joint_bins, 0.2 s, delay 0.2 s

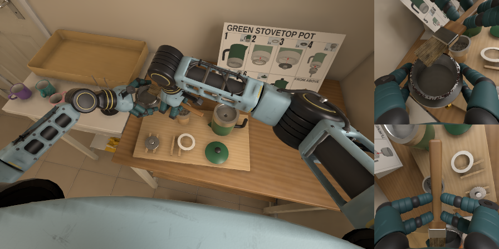R joints 64 -3 -79 79 48 -95 -81, 459 88 164, 22 -5 -97, -90 38 -22, 10, tips 19 -13 109, 19 13 108, -19 14 108, -19 -13 108. L joints -7 49 -12 111 76 -41 22, 485 202 140, 55 -61 -57, -84 -38 -39, 82, tips 19 46 131, 19 -51 131, -19 -54 131, -19 51 132. Torso joints 843. Base. Head 8 62. Camera 118 12 673, 46 6 -88, 14 -99 0

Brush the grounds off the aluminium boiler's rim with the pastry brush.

130 127 123 130 126 130 116 0 128 128 128 128 128 128 128 128 128 128 128 128 128 128 128 128 128 128 128 152 128 128 128 128 128 128 128 127 128 128 128 128 128 128 128 128 128 128
